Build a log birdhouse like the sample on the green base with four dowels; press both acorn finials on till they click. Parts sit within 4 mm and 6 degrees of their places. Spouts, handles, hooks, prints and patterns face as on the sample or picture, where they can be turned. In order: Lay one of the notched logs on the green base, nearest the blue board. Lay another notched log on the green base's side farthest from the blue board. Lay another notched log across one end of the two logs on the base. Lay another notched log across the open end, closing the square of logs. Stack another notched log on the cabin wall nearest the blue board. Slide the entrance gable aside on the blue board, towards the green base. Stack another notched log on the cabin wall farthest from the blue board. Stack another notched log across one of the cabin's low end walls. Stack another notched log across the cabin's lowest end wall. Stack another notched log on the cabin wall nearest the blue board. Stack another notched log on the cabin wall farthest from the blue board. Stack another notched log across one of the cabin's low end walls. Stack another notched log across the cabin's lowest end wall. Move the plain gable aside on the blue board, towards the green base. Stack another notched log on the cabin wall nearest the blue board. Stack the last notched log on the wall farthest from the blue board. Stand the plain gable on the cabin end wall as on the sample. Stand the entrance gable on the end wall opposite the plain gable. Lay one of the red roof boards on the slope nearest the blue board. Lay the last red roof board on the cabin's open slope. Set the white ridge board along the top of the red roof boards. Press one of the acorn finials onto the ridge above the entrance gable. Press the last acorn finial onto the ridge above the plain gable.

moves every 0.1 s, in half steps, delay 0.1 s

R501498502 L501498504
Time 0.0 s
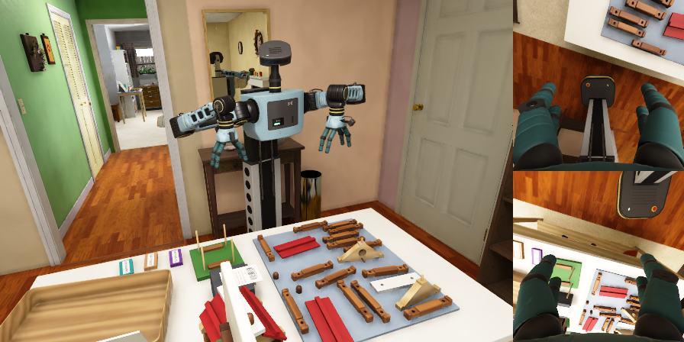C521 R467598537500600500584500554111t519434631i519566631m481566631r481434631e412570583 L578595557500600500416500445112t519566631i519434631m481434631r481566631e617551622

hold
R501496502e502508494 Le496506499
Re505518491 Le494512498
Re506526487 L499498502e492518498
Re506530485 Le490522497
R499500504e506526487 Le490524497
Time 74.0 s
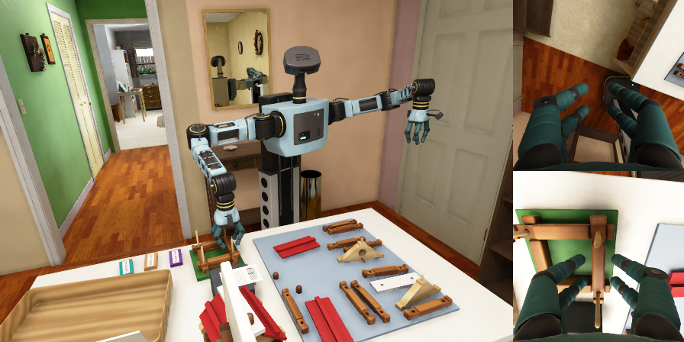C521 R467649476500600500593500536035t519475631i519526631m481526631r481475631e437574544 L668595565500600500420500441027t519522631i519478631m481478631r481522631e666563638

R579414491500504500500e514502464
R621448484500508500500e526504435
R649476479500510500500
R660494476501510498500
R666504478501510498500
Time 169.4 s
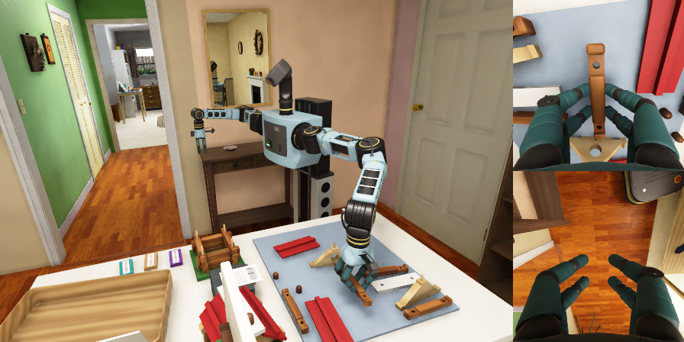C521 R410630688500600500523500403026t518479631i519521631m481522631r481479631e480585716 L553651424500600500400500493013t519513630i519484630m481486631r481515630e591581488

L350450583502556501500
L348458584502556501500
L348462584502556501500
L348466584502556501500
L348468584502556501500t500472483m500544465
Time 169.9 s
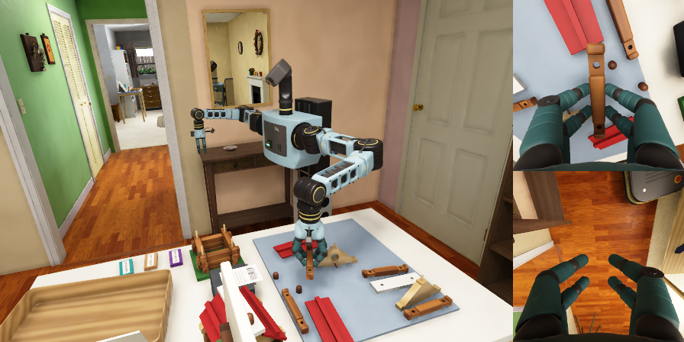C521 R410630688500600501523500403026t518479631i519521631m481522631r481479631e480585716 L525643438501600500404501528013t519513630i519484630m481486631r481515630e584583484

L347468586502558501500
L347470586501558502500e403518469
L347474586501556502500e390512471
L348480584501556502500
L348484584500556500500
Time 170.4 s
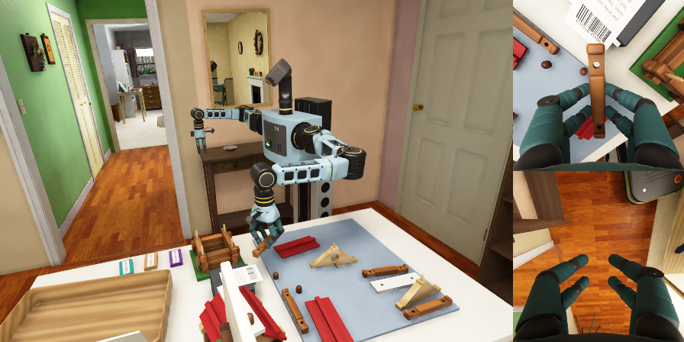C521 R410630688500600500523500403026t518479631i519521631m481522631r481479631e480585716 L494637456501600500422500563013t519513630i519484630m481486631r481515630e564587478

L348490584499558502500
L350494585499556502500
L360498577499552502500
L379498568499546502500
L406500555499536502500
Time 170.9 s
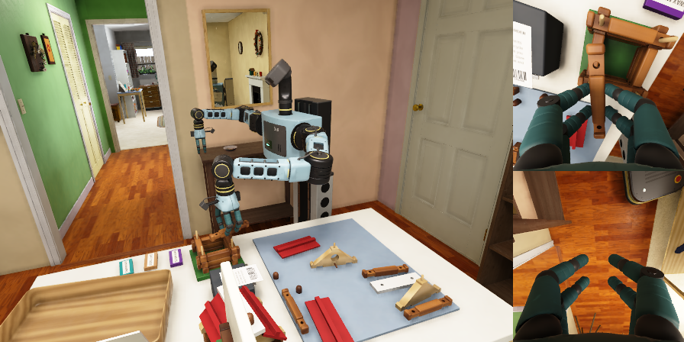C521 R409630688500600500523500403026t518479631i519521631m481522631r481479631e480585716 L464636472501600500451500587013t519513630i519484630m481486631r481515630e537588480

L433500539499526502500
L460500524499516502500
hold
hold
hold
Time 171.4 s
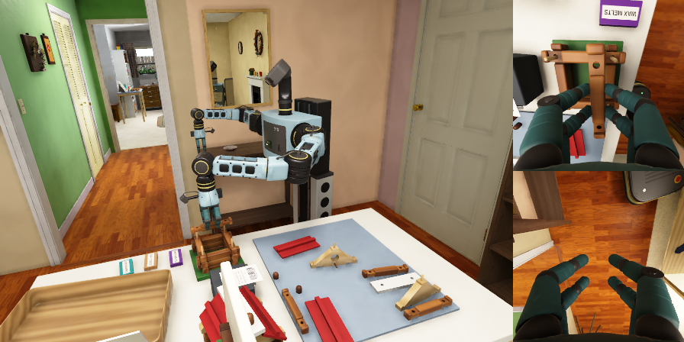C521 R409630688500600500523500403026t518479631i519521631m481522631r481479631e480585716 L453636478501600500465500594013t519513630i519484630m481486631r481515630e529589483

hold
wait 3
L505500497
Lt500473484i500544465m500544464
hold
L502498499
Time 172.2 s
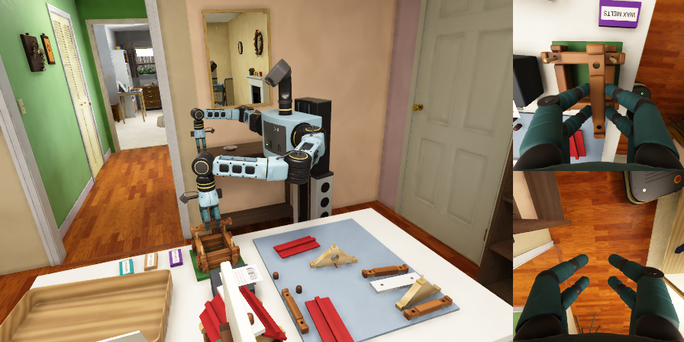C521 R410630688500600500523500403026t518479631i519521631m481522631r481479631e480585716 L453636478500600500465500594013t519513630i519484630m481486631r481515630e529589483

hold
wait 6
L499504512500502500500
L493508525500506500500
L491512533500508500500
L491514533
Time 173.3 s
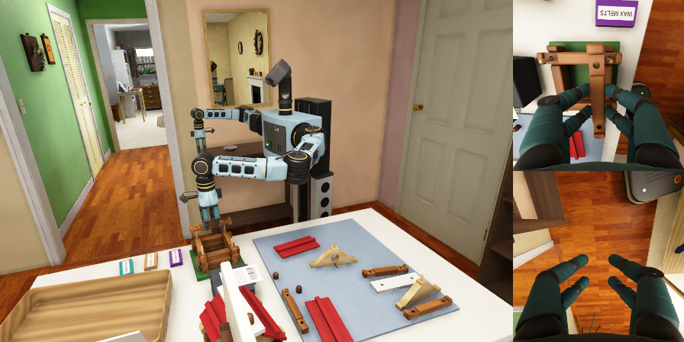C521 R410630688500600500523500403026t518479631i519521631m481522631r481479631e480585716 L452637481500600500467501595013t519513630i519484630m481486631r481515630e528589483

L494520523502504501500
L499524512
L501534504
L502542501
L502546501
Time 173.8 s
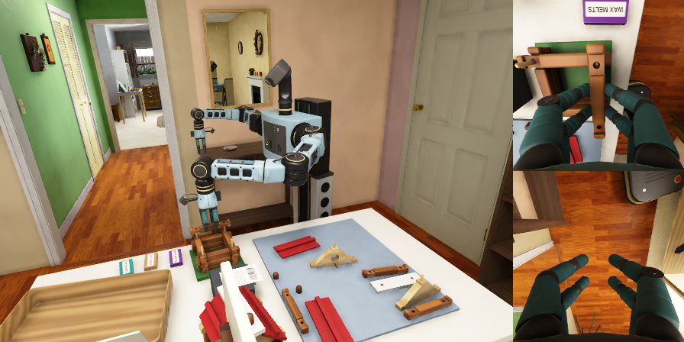C521 R410630688500600500523500403026t518479631i519521631m481522631r481479631e480585716 L451643484501600500469500595013t519513630i519484630m481486631r481515630e527591484

L502540501
L502526501
hold
hold
hold
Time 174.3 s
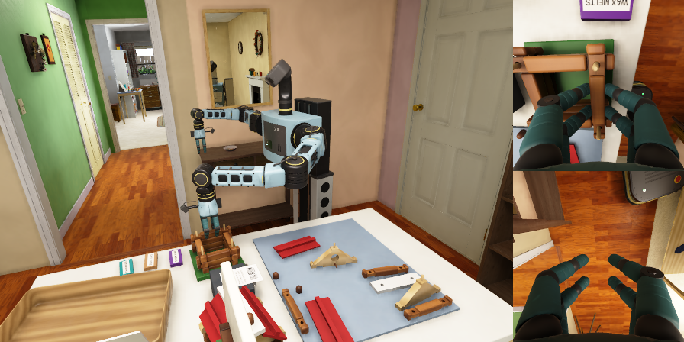C521 R410630688500600500523500403026t518479631i519521631m481522631r481479631e480585716 L450647484500600500469500595013t519513630i519484630m481486631r481515630e527593484

Lt500485494i500526487m500526486r500476488
Lt500501500i500501500m500501500r500501500
Lt500502500i500498500m500498500r500502500
Lt500503500i500496500m500496500r500504500
Lr500502500
Lt500502500
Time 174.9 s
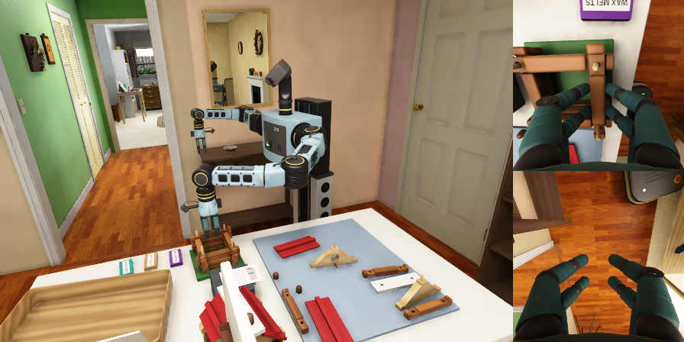C521 R410630688500600500523500403026t518479631i519521631m481522631r481479631e480585716 L450648484500600500469500595020t519517630i519481631m481482631r481518630e527593484

Lm500498500
Lt500502500m500498500r500501500
Lt500503500m500498500r500502500
Lt500503501r500502501
L502490499i500499501m500499500
L502476499
L514452496500494500500
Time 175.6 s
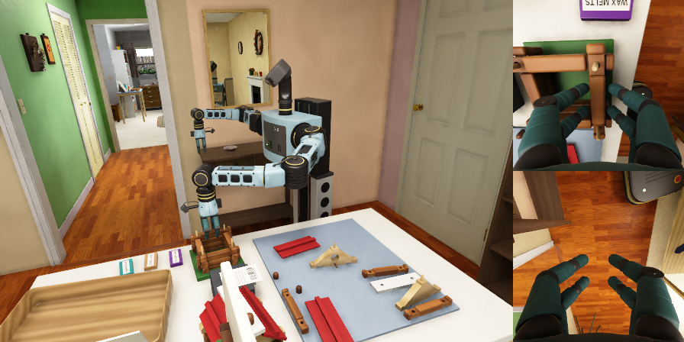C521 R410630688500600500523500403026t518479631i519521631m481522631r481479631e480585716 L450647484500600500469500595026t519521631i519479631m481479631r481521631e527593484

L533430493500482500500
L565430483500464500500
L599450472500444500500
L627476463500426500500
L642492459500418500500
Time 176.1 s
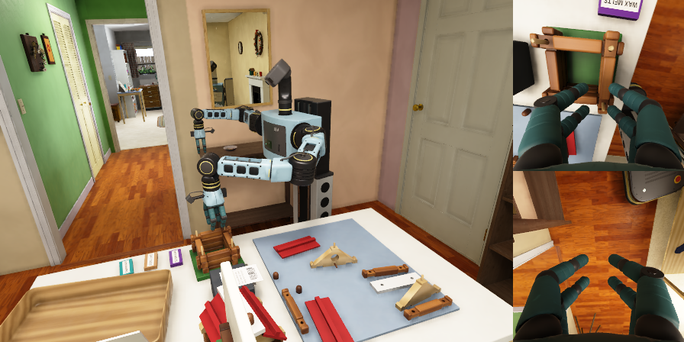C521 R409630688500600500523500403026t518479631i519521631m481522631r481479631e480585716 L463636480499600500445500584027t519522631i519478631m481479631r481521631e540589479

L649500458501414498500
L651500459501412498500
L651504459501412498500
L651504459502412499500
L651506459502412499500
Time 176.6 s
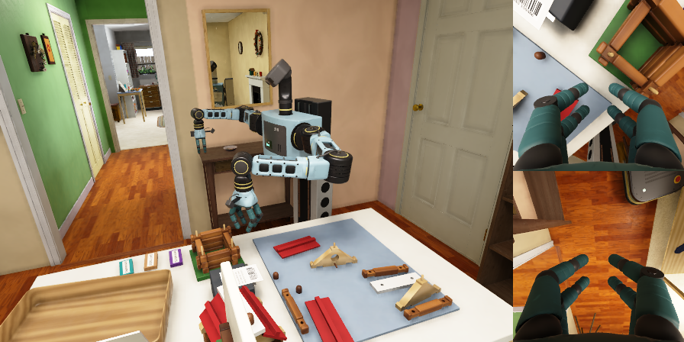C521 R410630688500600500523500403026t518479631i519521631m481522631r481479631e480585716 L489636473499600499410500544027t519521631i519478631m481479631r481521631e569587479

L651506459502412499500
L651508459501412498500
L651508459501412498500
L648508460501412498500e605470569
L648506460500412500500e596472574
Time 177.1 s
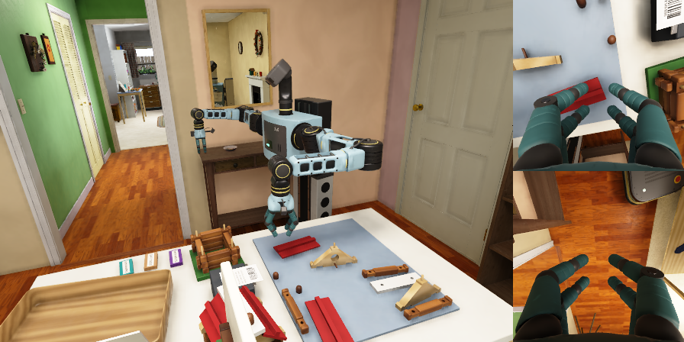C521 R410630688500600500523500403026t518479631i519521631m481522631r481479631e480585716 L519637464499600500401499485027t519521631i519478631m481479631r481521631e594580490

L648506460500412500500e583476575
L648506460501412498500e573478574
L648508460501414498500e561482571
L646510460501414498500e552486566
L646518460501414498500e540488557
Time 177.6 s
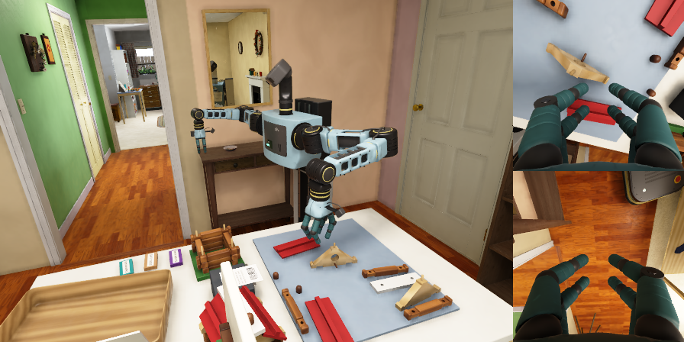C521 R410630688500600500523500403026t518479631i519521631m481522631r481479631e480585716 L551639455499600500432499427027t519521631i519478631m481479631r481521631e609576505

L646528460501414498500e534490551
L646540460499414498500e524492540
L644552459499416498500e519502530
L633556462499422498500
L617552468498432499500
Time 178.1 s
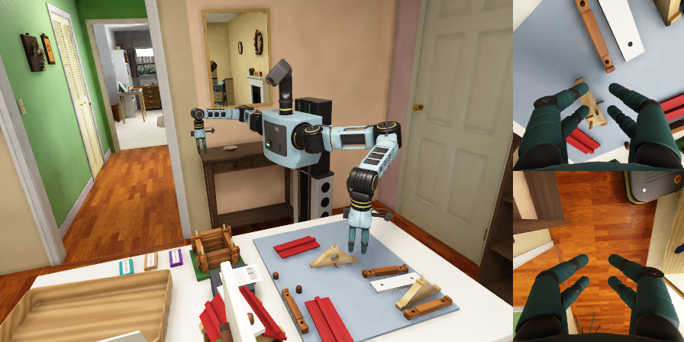C521 R410630688500600500523500403026t518479631i519521631m481522631r481479631e480585716 L577646447499600500479500402027t519521631i519478631m481479631r481521631e614575513

L592542474499446498500
L565530483499462498500
L541518488499476498500
hold
hold
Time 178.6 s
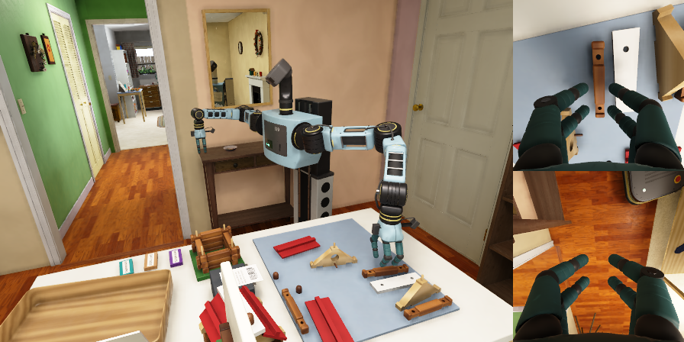C521 R410630688500600500523500403026t518479631i519521631m481522631r481479631e480585716 L593653443500600500512500401027t519521631i519478631m481479631r481521631e614576513

hold
L500500500500500500500
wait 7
L498500501
hold
hold
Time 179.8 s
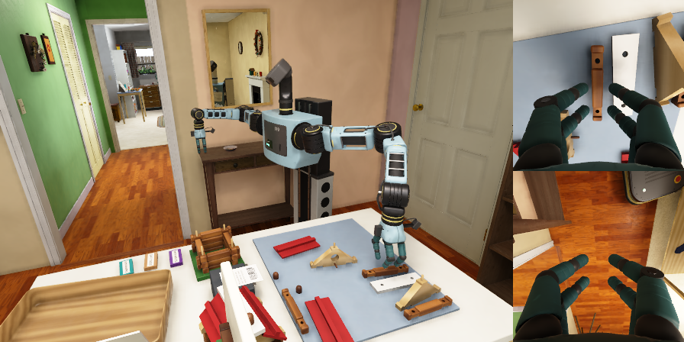C521 R410630688500600500523500403026t518479631i519521631m481522631r481479631e480585716 L593653443500600500512500401027t519521631i519478631m481479631r481521631e614576513

hold
L499514502
L498528501
L498540501
L498542501
L499540502
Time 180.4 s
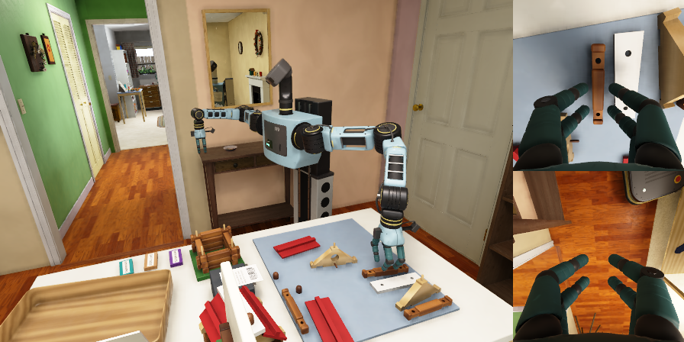C521 R410630688500600500523500403026t518479631i519521631m481522631r481479631e480585716 L592658443500600500512500401027t519521631i519478631m481479631r481521631e613577511

L499532502
L500520500
hold
L500504500
hold
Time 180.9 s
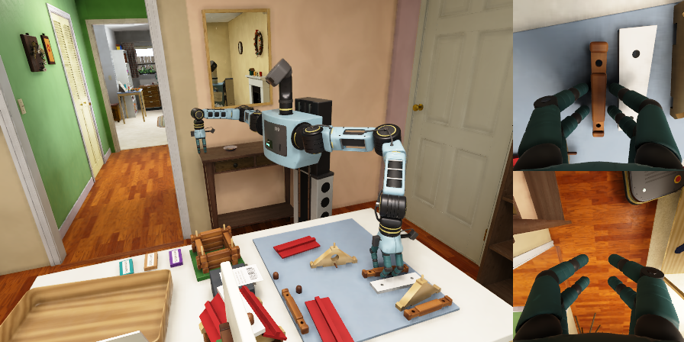C521 R410630688500600500523500403026t518479631i519521631m481522631r481479631e480585716 L592663443500600500512500401027t519521631i519478631m481479631r481521631e613578510

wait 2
Lt500495500i500506500m500505500r500495500
hold
Lt500495500i500506500m500505500r500495500
Lt500495500i500506500m500505500r500495500
Lt500494498i500510496m500508497r500491497
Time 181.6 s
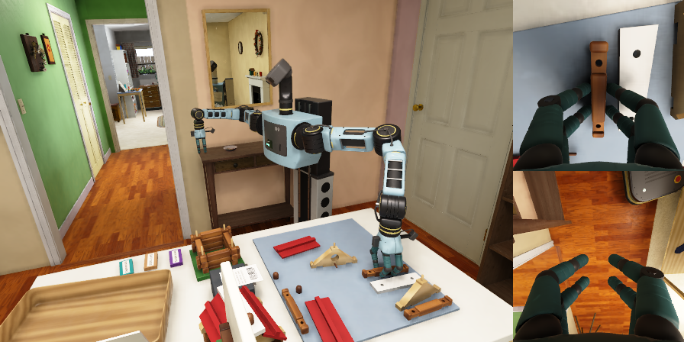C521 R410630688500600500523500403026t518479631i519521631m481522631r481479631e480585716 L592663443500600500512500401017t519516632i519483632m481483631r481517632e613578510

Lt500482491i500528485m500527486r500473486
Lt500472483i500542470m500541472r500459471
Lt500469480i500545464m500544466r500456465
Lt500470482r500457467
hold
L499492502e503502505
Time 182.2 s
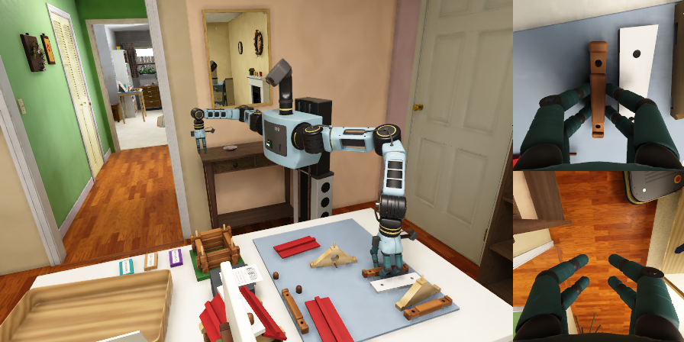C521 R410630688500600500523500403026t518479631i519521631m481522631r481479631e480585716 L592663443500600500512500401013t519514630i519485631m481485630r481514630e613578510

L499476502e505504505
L482454503502498501500
L452432507502496501500
L418418512
L389410517500494500500
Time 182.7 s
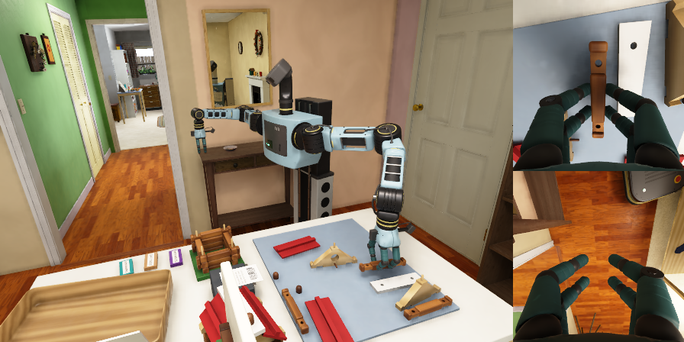C521 R410630688500600500523500403026t518479631i519521631m481522631r481479631e480585716 L586654444500600500514500401013t519514630i519485631m481485630r481514630e613576511

L369412522500494500500e485488479
L359420523500492500500e478498467
L350436525502492501500
L344456525502492501500
L337474527502492501500
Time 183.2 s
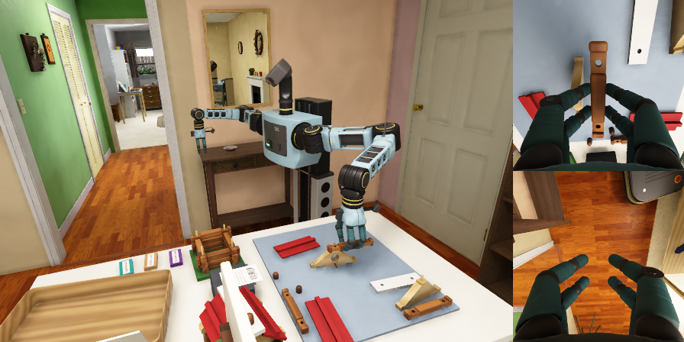C521 R410630688500600500523500403026t518479631i519521631m481522631r481479631e480585716 L558639448501600500519500402013t519514630i519485631m481485630r481514630e609575505

L335486527501492502500
L334490529499492502500
L334492529499492502500
L334492529499492502500
L334492529501492502500
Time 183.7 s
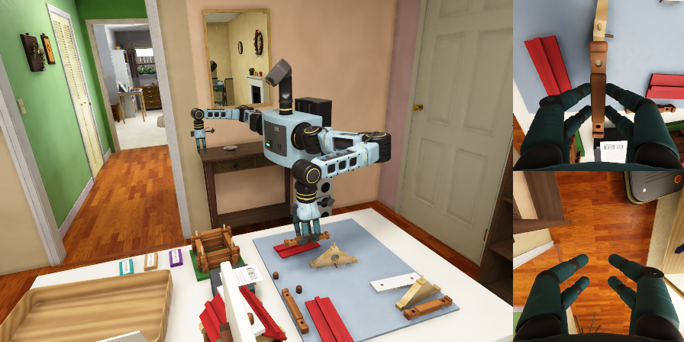C521 R410630688500600500523500403026t518479631i519521631m481522631r481479631e480585716 L525637453501600500524500403013t519514630i519485631m481485630r481514630e592580489

L335492527501492502500
L335492527499492502500
L334494529499492502500e356534458
L336494529499492502500
L337494527499492502500
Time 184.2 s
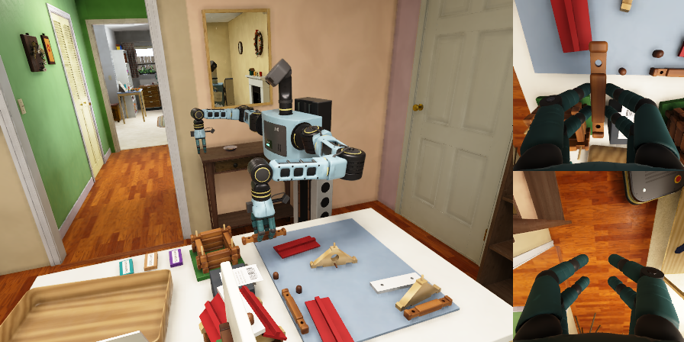C521 R410630688500600500523500403026t518479631i519521631m481522631r481479631e480585716 L491636459501600501530501405013t519514630i519485631m481485630r481514630e565588478

L341496526498492501500
L354498526
L373498523498494501500
L402498516t500472483i500545463
L432498512
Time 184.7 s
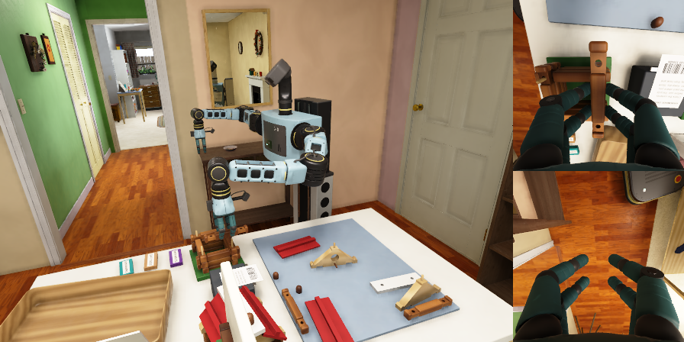C521 R409630688500600500523500403026t518479631i519521631m481522631r481479631e480585716 L463635464501600501534501406013t519514630i519485631m481485630r481514630e537590480

L459500505499498502500
hold
hold
hold
hold
hold
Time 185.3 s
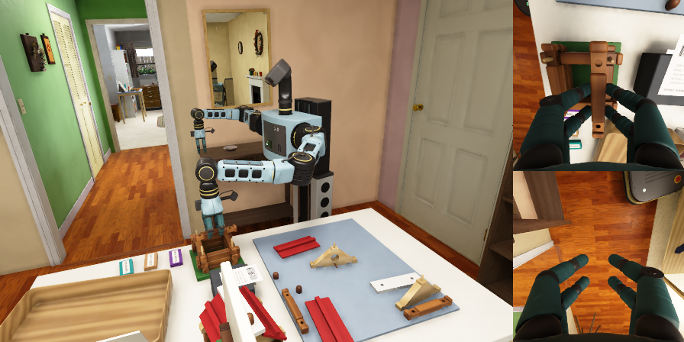C521 R410630688500600500523500403026t518479631i519521631m481522631r481479631e480585716 L457635464500600501535501406013t519514630i519485631m481485630r481514630e531590482

hold
L504498499
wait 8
L505504489
L508510477
L510516472
L511520474
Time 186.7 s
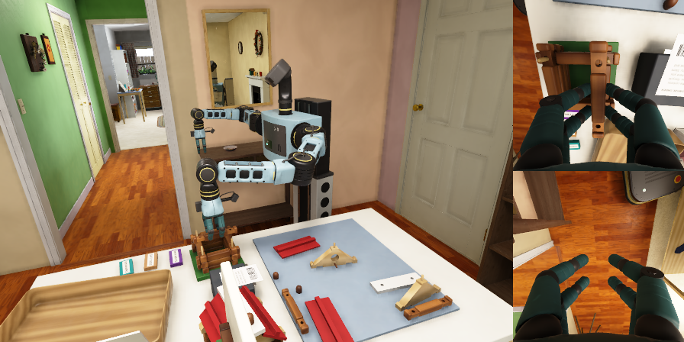C521 R410630688500600500523500403026t518479631i519521631m481522631r481479631e480585716 L458636462500600501535501406013t519514630i519485631m481485630r481514630e532590482

L509522482
L507526491
L503534497
L502544499
L502544501
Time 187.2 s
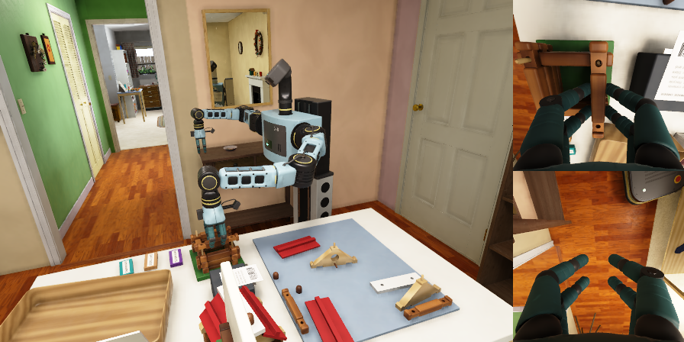C521 R410630688500600500523500403026t518479631i519521631m481522631r481479631e480585716 L459643459500600501535501406013t519514630i519485631m481485630r481514630e532592482

L502538501
L502524501
Lt499472484m500543465
hold
hold
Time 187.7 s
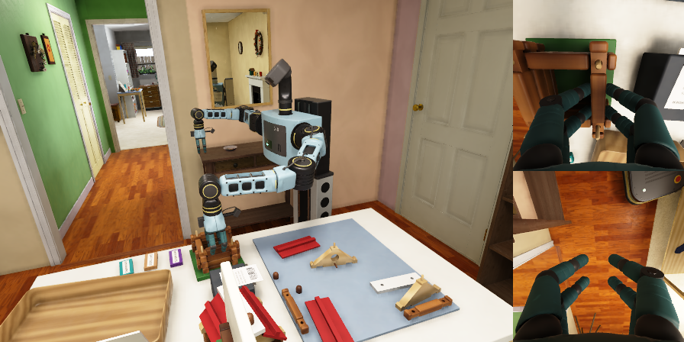C521 R410630688500600500523500403026t518479631i519521631m481522631r481479631e480585716 L459648459500600501535501406013t518514630i519485631m481485630r481514630e532594482

Lt500485493i500527485m500526486r500475487
Lt501500500i500499500m500500501r500499500
Lt500502500i500498500m500498500r500502500
Lt500503500i500496500m500496500r500504500
Lt500508500i500491500m500492500r500508500
Lt500510501i500490500m500491500r500509500
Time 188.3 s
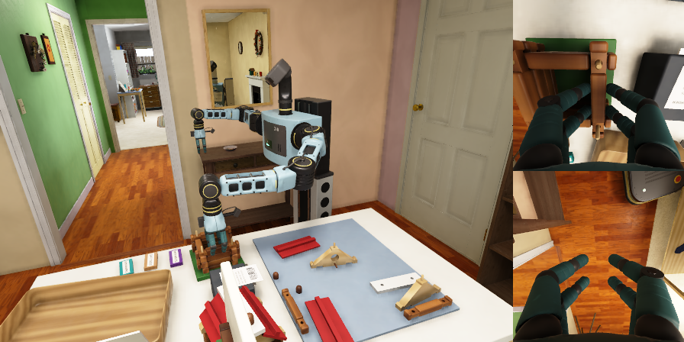C521 R410630688500600500523500403026t518479631i519521631m481522631r481479631e480585716 L459648459500600501535501406020t519518630i519482631m481482631r481518631e532594482

Lt500506501i500494500m500494500r500507500
Lr500503500
hold
hold
L502492499
L502478501
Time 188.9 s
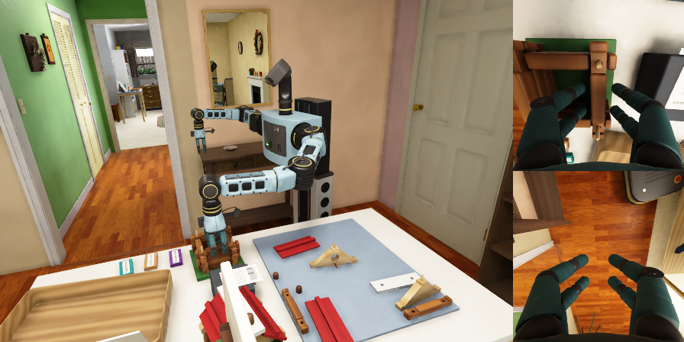C521 R410630688500600500523500403026t518479631i519521631m481522631r481479631e480585716 L459648459500600501535501406035t519525631i519474631m481475631r481525631e532594482

L513454497500504500500
L531430494500508500500
L565428483500518500500
L606450471500530500500
L639476462500540500500
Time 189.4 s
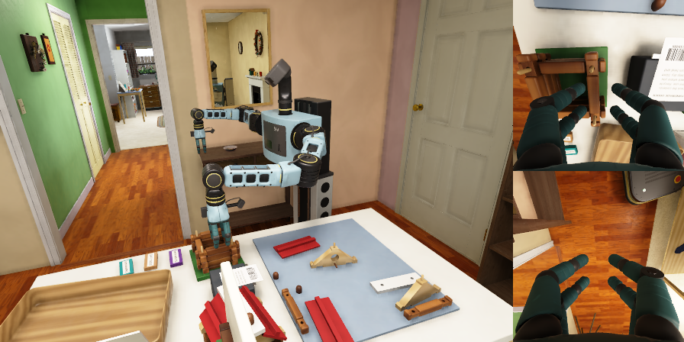C521 R409630688500600500523500403026t518479631i519521631m481522631r481479631e480585716 L469636456500600500525500403035t519525631i519474631m481475631r481525631e540590479

L659494457500546500500
L666500457500548500500
L668504457501550498500
L668506457501550498500
L668508457501550498500
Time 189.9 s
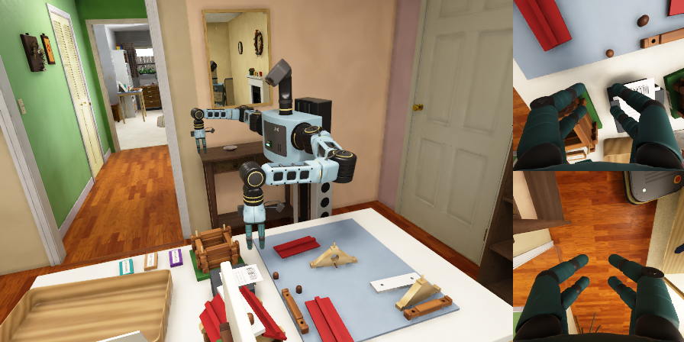C521 R410630688500600500523500403026t518479631i519521631m481522631r481479631e480585716 L498636448499600500495500400035t519525631i519474631m481475631r481525631e569587479

L666508457501550498500
L666506457501548498500
L666506457501548498500
L665508459501548498500e587472551
L665508459498550499500e575476550
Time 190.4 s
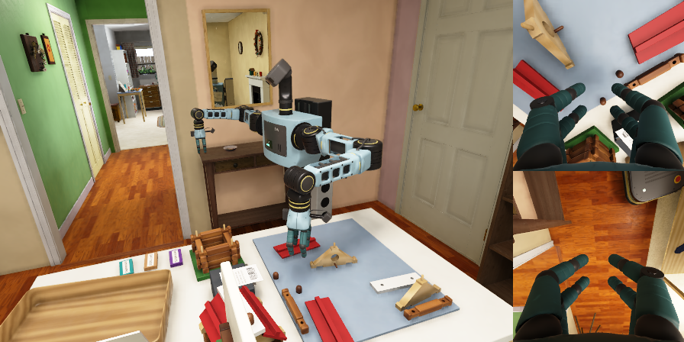C521 R410630688500600500523500403026t518479631i519521631m481522631r481479631e480585716 L531638439500600500462500408035t519525631i519474631m481475631r481525631e590580488

L665508459498550499500e567484550
L665508459498548499500e557486547
L665506459500548500500
L663506458501548498500
L664506456499550498500
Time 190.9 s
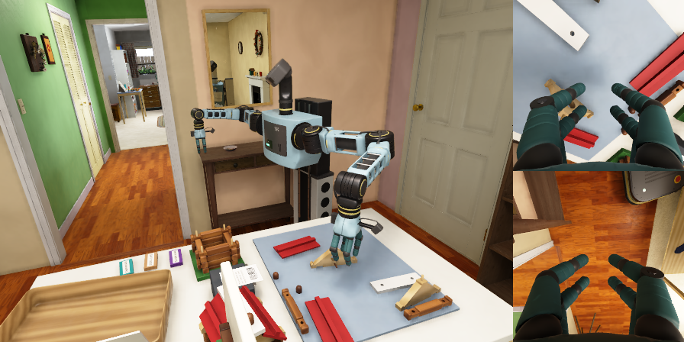C521 R410630688500600500523500403026t518479631i519521631m481522631r481479631e480585716 L564640431499600500433500425035t519525631i519474631m481475631r481525631e602577497

L661508458499550498500
L659508459498548499500
L648506462498544499500
L628504467498538499500
L598504475499530498500
